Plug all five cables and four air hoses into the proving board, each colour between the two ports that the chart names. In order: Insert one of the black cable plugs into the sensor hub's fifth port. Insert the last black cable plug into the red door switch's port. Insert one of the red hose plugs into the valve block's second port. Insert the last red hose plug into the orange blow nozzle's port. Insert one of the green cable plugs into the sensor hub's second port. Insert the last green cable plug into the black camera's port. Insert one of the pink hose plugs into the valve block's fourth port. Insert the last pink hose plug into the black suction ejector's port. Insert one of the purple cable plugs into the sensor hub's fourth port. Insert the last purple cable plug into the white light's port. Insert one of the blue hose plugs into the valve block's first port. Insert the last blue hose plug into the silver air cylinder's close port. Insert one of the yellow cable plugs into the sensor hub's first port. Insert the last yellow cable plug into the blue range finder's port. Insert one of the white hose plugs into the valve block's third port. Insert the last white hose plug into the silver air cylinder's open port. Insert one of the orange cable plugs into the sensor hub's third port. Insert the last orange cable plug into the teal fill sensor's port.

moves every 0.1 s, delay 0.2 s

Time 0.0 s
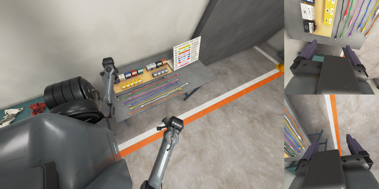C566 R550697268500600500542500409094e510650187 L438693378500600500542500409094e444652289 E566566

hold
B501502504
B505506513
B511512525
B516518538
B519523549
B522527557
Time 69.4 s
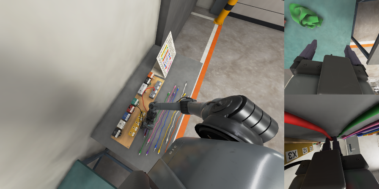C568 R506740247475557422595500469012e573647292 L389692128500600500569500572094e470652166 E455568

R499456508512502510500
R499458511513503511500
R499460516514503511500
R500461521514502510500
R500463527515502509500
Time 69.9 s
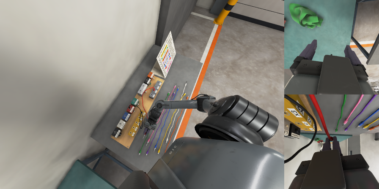C568 R506715251461567437592524468012e602636295 L389692128500600500569500572094e470652166 E455568

R501467532515502508500
R503471538515502507500
R503476544516502506500
R504483548516502505500
R504489550516501504500
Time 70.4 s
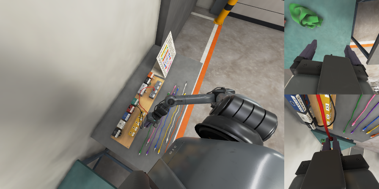C568 R507697269448575460585546476012e616622303 L389692128500600500569500572094e470652166 E455568

R505494552516501503500
R505497552516501502500e507478514
R506499553516500501500
R506500554516499500500
R506501553516499499500
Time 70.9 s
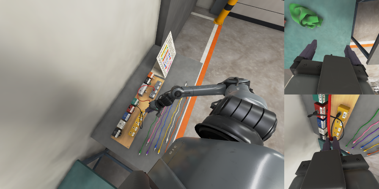C568 R509692298443580485582557491012e620609310 L389692128500600500569500572094e470651166 E455568

R506501553516499498500
R507500553516498497500
R507500553516497497500
R507500552515496496500
R506500552514495495500
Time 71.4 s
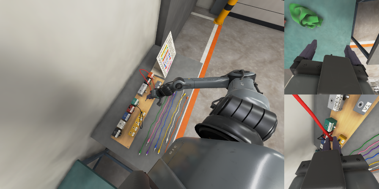C568 R512692328445583508583554511012e620604315 L389692128500600500569500572094e470652166 E455568

R506500551514494495500
R507500550514493495500
R507500549514493494500
R506501549514492493500
R506502548513491493500
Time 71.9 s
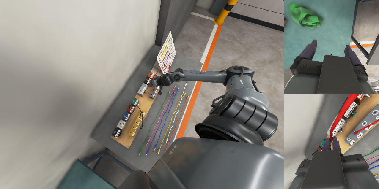C568 R515692354449583523585543532012e617604318 L389692128500600500569500572094e470652166 E455568

R506503547513490493500
R506505546512490493500
R506507544511489493500
R505511541511488493500
R505515539511488493500
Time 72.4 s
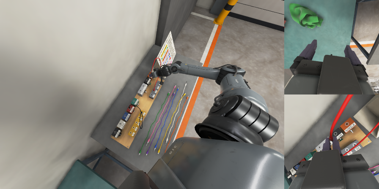C568 R518694381454582536581521555012e610607322 L389692128500600500569500572094e470652166 E455568

R504523532509490494500
R503529524506493495500
R502526513503496497500
R500518504
R500510500
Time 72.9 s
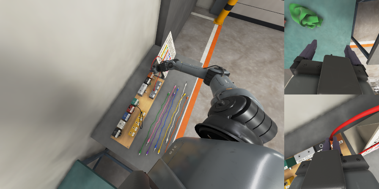C568 R520705401456580541569501573012e598615325 L389692128500600500569500572094e470652166 E455568

hold
hold
hold
hold
hold
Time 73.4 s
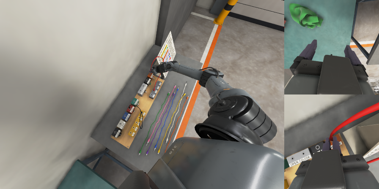C568 R520710402456580541568500573012e595617324 L389692128500600500569500572094e470652166 E455568

R501506500499500499500
R501511500
R499510499499500499500
R500507500
R500506500
R500506499
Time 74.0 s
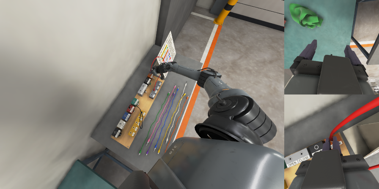C568 R520713402457581540568500573012e592619324 L389692128500600500569500572094e470652166 E455568

hold
hold
hold
R499501500
R500507499
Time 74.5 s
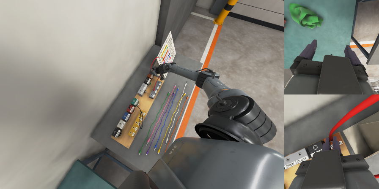C568 R520715402458581540568499573012e591620324 L389692128500600500569500572094e470652166 E455568

R500512498499500500500
R500515496498500499500
R501519493498499498500
R502520492497499498500
R502525491
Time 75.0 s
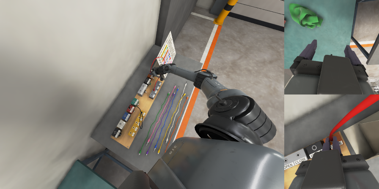C568 R520719402458581540568500573012e588621323 L389692128500600500569500572094e470652166 E455568

R501520491
R501511492 L500499498
R500504496499500499500
R499497500500500500500
R499496501500500500500
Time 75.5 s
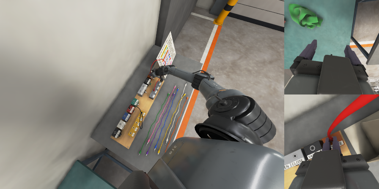C568 R520722402457581539568500573012e586623323 L389693128500600500569500572094e470652166 E455568

hold
hold
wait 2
R500498501
R500500500500500501516
hold
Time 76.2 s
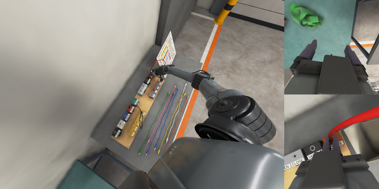C568 R520722402458582540568500573012e586623323 L389692128500600500569500572094e470652166 E455568

hold
hold
hold
hold
R501498499
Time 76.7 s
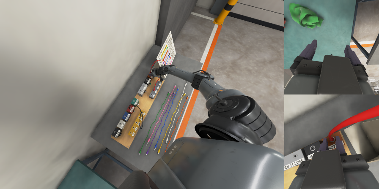C568 R520722402457581540568500573028e586623323 L389692128500600500569500572094e470652166 E455568

R505488495e517491502
R510477490
R514470479500501501500
R513468467498503503500
R509473460495507505500
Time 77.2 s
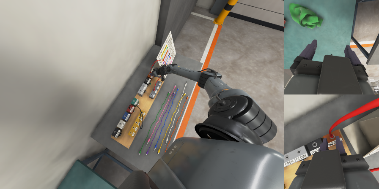C568 R523714398457581540568500573028e593619323 L389692128500600500569500572094e470652166 E455568

R503479459493511507500
R499486457491513508500
R497490456490513508500
R495492455489512508500e514486496
R494494454489511508500
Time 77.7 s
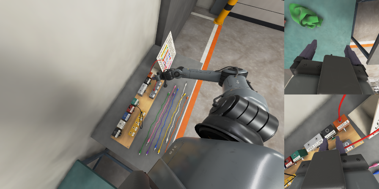C568 R526702376456581538580516558028e614607319 L389692128500600500569500572094e470652166 E455568

R492496453488510508500
R491499452488509508500
R489500452488508507500
R489500451487508507500
R488500450486507507500
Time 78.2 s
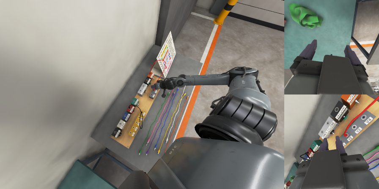C568 R523700349451582529585539535028e620602316 L389692128500600500569500572094e470652166 E455568

R489500450486506506500
R489500449486506506500
R489500448486505505500
R488500448486504505500e501510490
R488500448485503504500e500511490
